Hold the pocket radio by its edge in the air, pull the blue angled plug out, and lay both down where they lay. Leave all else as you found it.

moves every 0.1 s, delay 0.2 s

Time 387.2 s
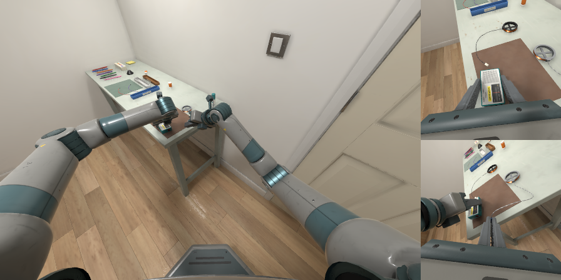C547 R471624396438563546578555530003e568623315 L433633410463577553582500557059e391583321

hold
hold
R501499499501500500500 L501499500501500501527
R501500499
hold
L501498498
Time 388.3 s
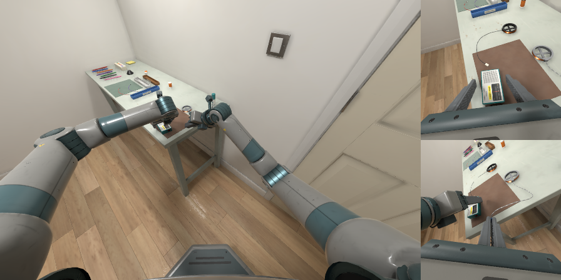C547 R470625396439564547579553531003e568623315 L433626407463576554582500557086e390581321

R474504492506495480500 L466466469e462476480
R470505492507494476500 L455471466
R467505491507494474500 L452473466
R469505492507494475500e463461522 L452473466
R471506492506494477500e469456523 L453473466
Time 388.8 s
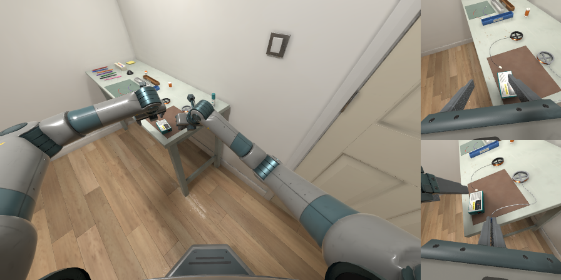C547 R459627394456575549588525541003e556614323 L420613395463576554583499556099e374571312

R480511496505495483500e479462519 L455474467
R487517498503497489500e485478509 L459476469
R494519500 L466480475
R497515501 L475484481
R500509501 L486490488
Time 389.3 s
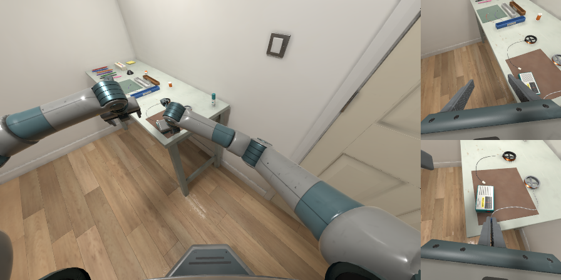C547 R450633392472581552588500547003e547601329 L401603381463576554582499557099e358565296

R501504500 L494495494
L499498498
hold
R500500499500500499500
hold
hold
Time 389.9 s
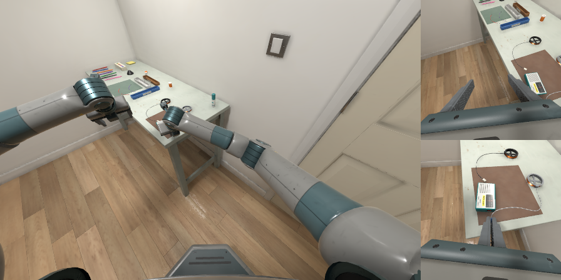C547 R450636393472580552588501547003e546602329 L397601379463576554582500557099e355563292

hold
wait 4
R501500499500499501519
hold
hold
R500499499500500500500 L502498499
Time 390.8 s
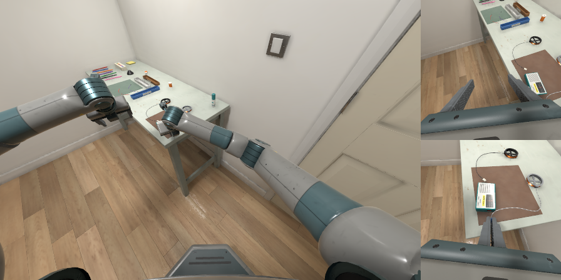C547 R450636393472581552588500547022e546602329 L397601379463576554582500557099e355563292

R501494499
R501486498
R503475496
R505466492
R508460487500500500538
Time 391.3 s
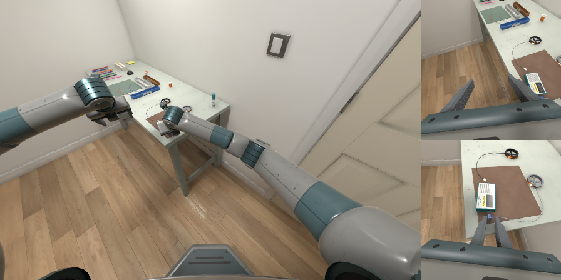C547 R450633392472581552588500547022e546600329 L397601379463576554582500557099e355563292

R511456480
R513458476
R513461476e510480510
R511468480e510476511
R509475485
